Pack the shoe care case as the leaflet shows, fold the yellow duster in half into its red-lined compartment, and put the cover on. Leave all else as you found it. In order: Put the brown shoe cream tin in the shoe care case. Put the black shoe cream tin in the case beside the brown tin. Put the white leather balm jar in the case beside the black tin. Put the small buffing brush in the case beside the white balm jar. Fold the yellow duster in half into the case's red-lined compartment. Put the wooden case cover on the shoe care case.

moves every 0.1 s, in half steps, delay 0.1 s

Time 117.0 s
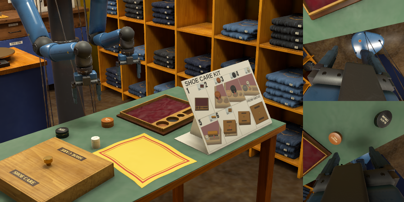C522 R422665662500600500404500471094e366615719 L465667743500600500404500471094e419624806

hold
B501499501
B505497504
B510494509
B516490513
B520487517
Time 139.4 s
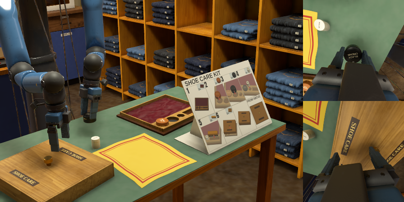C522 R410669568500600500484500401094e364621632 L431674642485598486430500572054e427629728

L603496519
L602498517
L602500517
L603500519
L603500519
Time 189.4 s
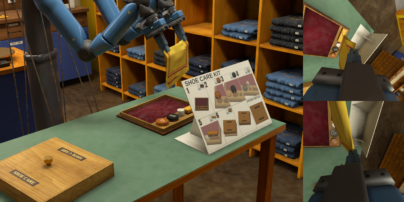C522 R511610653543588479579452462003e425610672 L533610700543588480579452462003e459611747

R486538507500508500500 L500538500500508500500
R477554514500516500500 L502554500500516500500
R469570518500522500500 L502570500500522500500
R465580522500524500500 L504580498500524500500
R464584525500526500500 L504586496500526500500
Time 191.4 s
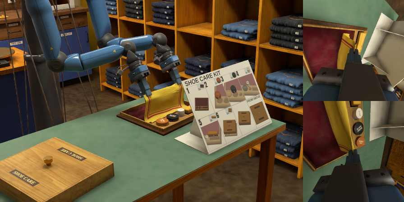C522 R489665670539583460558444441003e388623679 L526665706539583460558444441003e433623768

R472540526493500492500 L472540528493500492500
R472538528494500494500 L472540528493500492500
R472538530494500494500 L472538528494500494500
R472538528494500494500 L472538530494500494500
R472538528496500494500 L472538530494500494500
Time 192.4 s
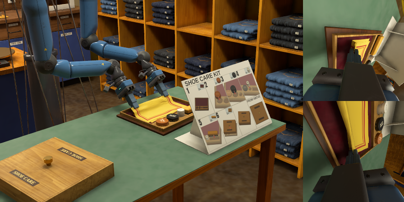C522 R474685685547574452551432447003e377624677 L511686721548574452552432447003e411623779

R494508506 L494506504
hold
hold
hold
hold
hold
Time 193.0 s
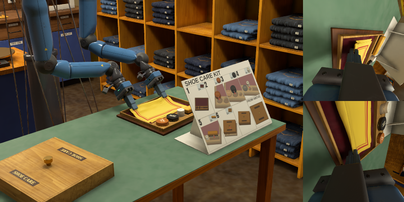C522 R473687686548573451551432448003e377624677 L510686722548573451551432448003e410623780

R498498498 L500498498
hold
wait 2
R500500500500500500517 L500500500500500500517
hold
hold
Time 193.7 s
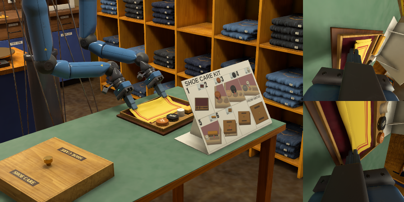C522 R473686685548573451551432448008e377624677 L510686722548573451551432448003e411623780

hold
hold
hold
R496494504 L496494504
R489482511 L491484511
R478472502 L487466519
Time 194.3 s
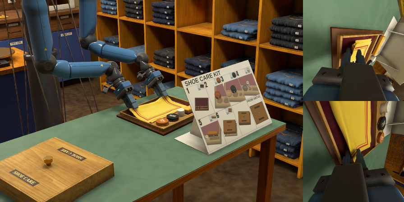C522 R473685686548573451551432448020e376624677 L510685722548573451551432448020e409623780

R468468478 L490442527
R460472449502500500540 L500432532506500506540
R456480421504500504500 L511440537517500513500
R453486407507500508500 L519448541523500518500
R455488405509500509500 L523454544526498522500
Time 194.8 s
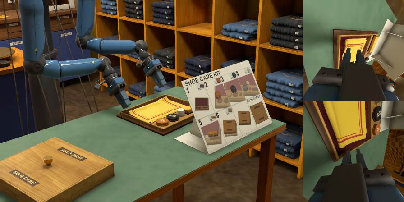C522 R463678673546575453553434446028e360622671 L510670731543580457555439443022e409623779

R455488405509498509500 L523456548528498522500
R453488405511498511500 L524458552528498522500
R451490407511498513500 L524462554528498524500
R451490407511498513500 L526464556528498524500
R451492405511498513500 L526466556528498522500
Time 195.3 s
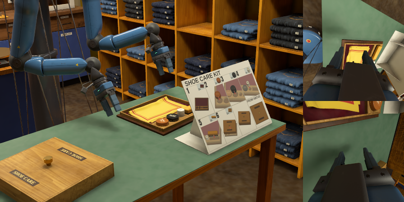C522 R450676647538585463560447441060e349619683 L516659745525595480566468432060e428624774

R453492405511500513500 L526468556527498520500
R453492403511500513500 L525472548521500517500
R453492403513498513500 L521480537513500511500
R453492403513498513500 L512488523506500506500
R451492405511498513500
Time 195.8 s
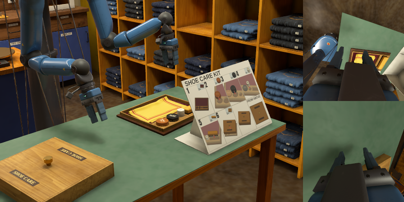C522 R437673621529592474567461436060e364622691 L522652758511599497570491429060e442622772

R451492405511498515500 L500498500
R451494403511498515500
R451492403511500515500
R451492403513500515500
R453492403513498515500
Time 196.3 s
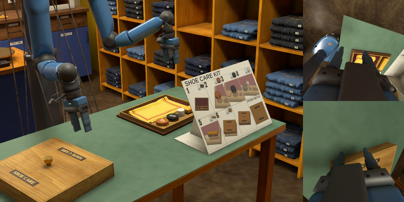C522 R423671595517597485572477434060e379624672 L522651758510599498569491429060e442622771

R451490403511498515500
R451490405511498515500
R451490405511498513500
R451490407509500511500
R453492409507500512500
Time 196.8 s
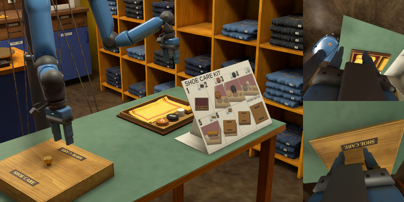C522 R410669568505600497575494434060e385617644 L522651758510599498569491429060e442622771

R462492422505500508500
R474492446
R486496469
hold
R498498500
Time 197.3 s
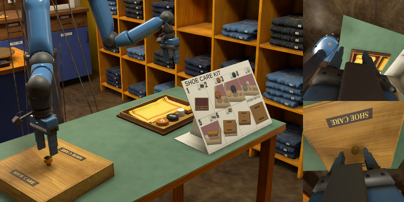C522 R402667552501600500575499434060e386611631 L522651758510599498569491429060e442622771

hold
hold
hold
R502510496
R504522494
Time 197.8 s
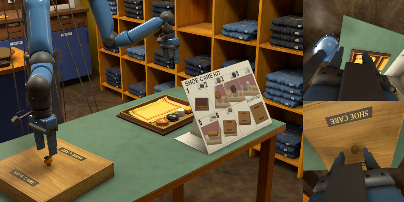C522 R402668552500600500575499434060e386611631 L522651758510599498569491429060e442622771

R504536494
R502546496
R500542498
R500528498
R500512500
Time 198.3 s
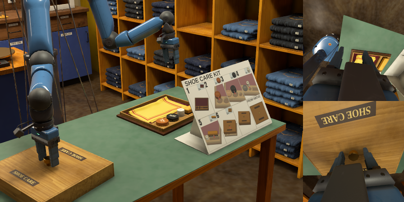C522 R403679551500600500575499434060e386610629 L522651758510599498569491429060e442622771

hold
R500500502500498500460
R500500500500498500460
R500500500500500500460
hold
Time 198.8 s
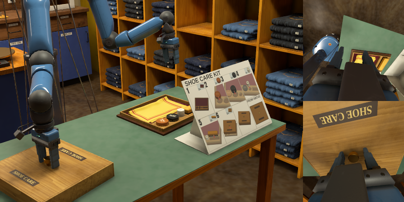C522 R403679551500600500576499435056e386610629 L522651758510599498569491429060e442622771

R498500500500500500460
R498498500500500500460
R500498500
hold
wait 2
R500486506
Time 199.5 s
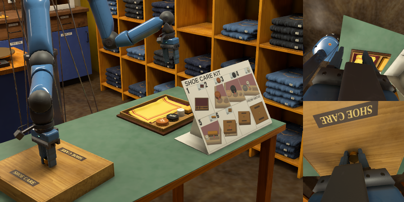C522 R402679551500600500576499434029e386610629 L522651758510599498569491429060e442622771

R503474514
R506464532
R508458556500498500500
R512460579500492500500
R515464595500486500500
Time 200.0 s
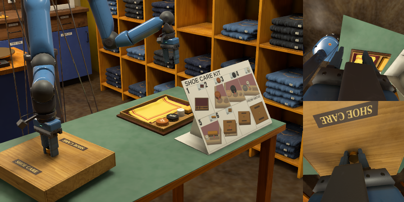C522 R404671563500600499577499436029e385616641 L522651758510599498569492429060e442622771

R517472603500480500500
R519478603502474500500
R521482605502472500500
R525484604500472500500
R527488604500472500500
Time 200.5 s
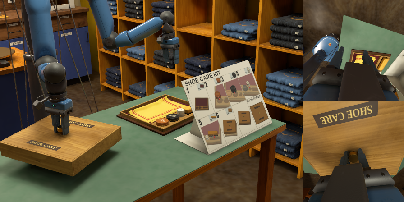C522 R410665591500600499590499456029e381623665 L522651758510599498569491429060e442622771

R529488602502472500500
R533490602502472500500
R537490602502472500500
R543492599500472500500
R549494597500472500500
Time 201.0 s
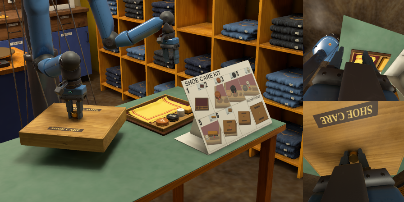C522 R420663619500600499598500482029e373624682 L522651758510599498569491429060e442622771

R555494594502472498500
R558494590502472498500
R564494586502470500500
R570496583502470500500
R576496579502472498500
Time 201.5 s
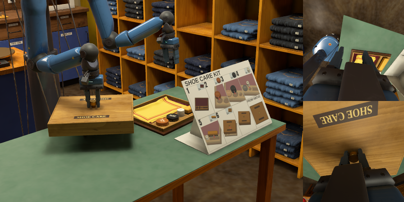C522 R436662644500600499600500509029e368623682 L522651758510599498569491429060e442622771

R581496574502472498500
R585496568500472500500
R589498564500472500500
R593498562502472498500
R594496557502472498500
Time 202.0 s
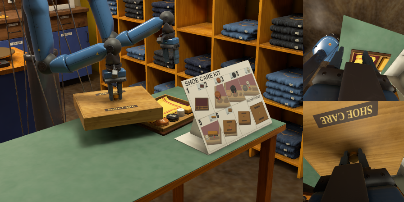C522 R459662662500600500594500535029e383624676 L522651758510599498569491429060e442622771

R596496553500472498500
R598496551500472498500
R598496549502472498500
R600496547502472498500
R599496545500474500500
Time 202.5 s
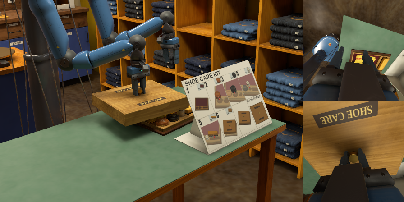C522 R485662676500600500581500559029e406619677 L522651758510599498569491429060e442622771

R599494541500478498500
R589494536500486498500
R572496529500492498500
R552496522
R533496514
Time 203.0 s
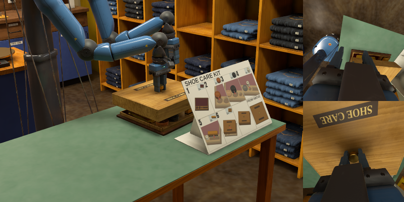C522 R506663685500600500572500569029e426609680 L522652758510599498569491429060e442622771

R517496507
hold
R500496500500498500500
hold
hold
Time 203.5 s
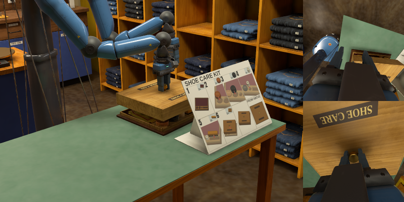C522 R508663686500600500572500569029e428608680 L522652758510599498569491429060e442622771

R500504500
R500514502
R500526502
R500534500
R500530500
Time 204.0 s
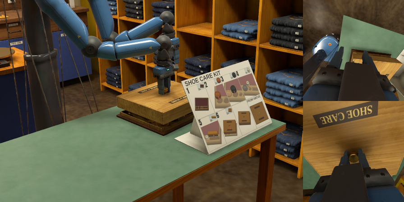C522 R509669686500600500572500569029e428608681 L522652758510599498569491429060e442622771

R498524500
R498520500
R498518500
R500514500
R500512500
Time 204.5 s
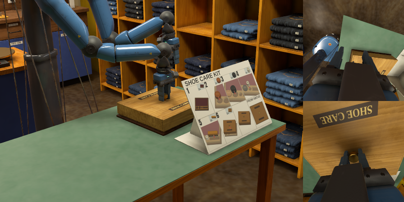C522 R508676686500600500572500569029e429607681 L522652758510599498569491429060e442622771

hold
hold
hold
R500500500500500500524
hold
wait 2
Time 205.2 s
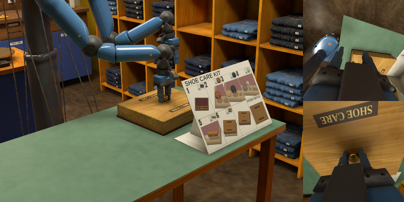C522 R509677686500600500572500569049e429607681 L522651758510599498569491429060e442622771

hold
hold
R496490500
R494474500
R481454493
